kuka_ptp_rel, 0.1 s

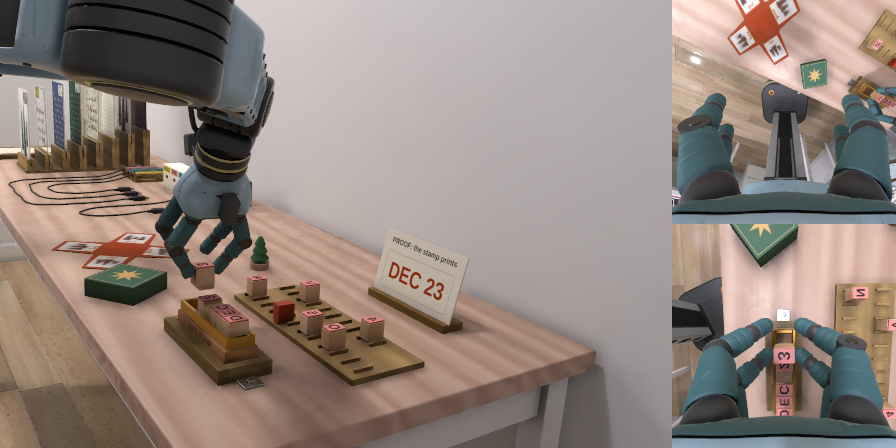R joints 60 94 -73 129 -82 57 -126, 381 -274 103, 18 40 -90, 91 -41 0, 20, tips 19 -18 131, 19 18 131, -19 19 131, -19 -19 131. L joints 118 14 -92 80 -64 100 -22, 451 11 328, 0 0 -100, 0 -100 0, 112, tips 19 66 131, 19 -66 131, -19 -66 131, -19 66 131. Torso joints 672. Camera -208 -823 348, 83 50 -24, 53 -85 6

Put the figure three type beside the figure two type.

R: PTP_REL {A1 -0.29, A2 -0.09, A3 -0.27, A4 -0.09, A5 -0.32, A6 -0.43, A7 -0.07}
R: GRIP(20.3)
R: SET_middle({middle_x 0.0, middle_y -0.9, middle_z -1.1})
